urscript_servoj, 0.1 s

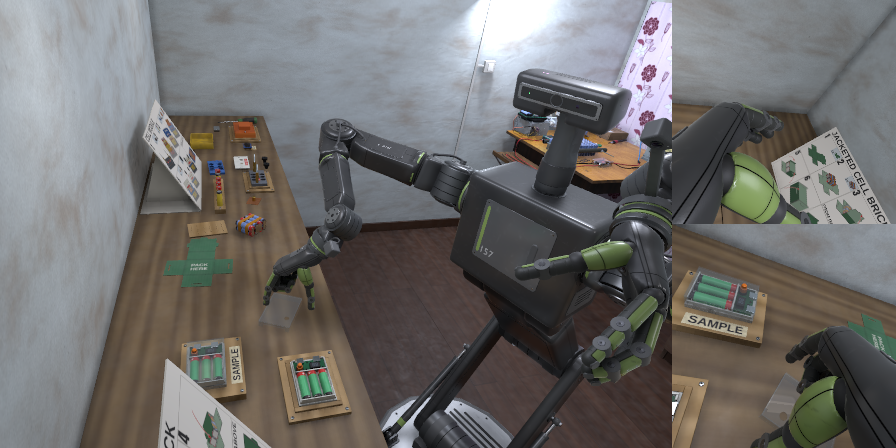R joints 109 60 -121 125 -132 73 -62, 475 -260 96, 14 18 -97, 79 -61 0, 60, tips 15 -4 125, 15 97 125, 6 44 74, -10 41 65, -22 39 59. L joints 130 60 -83 121 67 -97 144, 475 260 475, 79 -39 -48, -39 -91 10, 96, tips 15 12 123, 21 -106 124, 4 -106 125, -13 -107 122, -28 -104 102. Torso joints 384. Base. Camera 871 390 755, -53 -68 -51, -81 57 8
servoj([1.8954, 1.0409, -2.1036, 2.1821, -2.2961, 1.2710, -1.0835]) # right
rq_move(97) # right
set_thumb([0.015, -0.004, 0.125]) # right
set_index([0.015, 0.097, 0.125]) # right
set_middle([0.006, 0.044, 0.074]) # right
set_ring([-0.010, 0.041, 0.065]) # right
set_little([-0.022, 0.039, 0.059]) # right
servoj([2.2766, 1.0532, -1.4468, 2.1065, 1.1706, -1.6910, 2.5110]) # left
rq_move(0) # left
set_thumb([0.015, 0.012, 0.123]) # left
set_index([0.021, -0.106, 0.124]) # left
set_middle([0.004, -0.106, 0.125]) # left
set_ring([-0.013, -0.107, 0.122]) # left
set_little([-0.028, -0.104, 0.102]) # left
set_torso([0.384])
set_base([0.000, 0.000, 0.0000])

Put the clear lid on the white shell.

servoj([1.9311, 1.0318, -2.1652, 2.1496, -2.2395, 1.3593, -1.1159]) # right
rq_move(98) # right
set_index([0.015, 0.097, 0.126]) # right
set_middle([0.006, 0.043, 0.075]) # right
set_little([-0.021, 0.039, 0.059]) # right
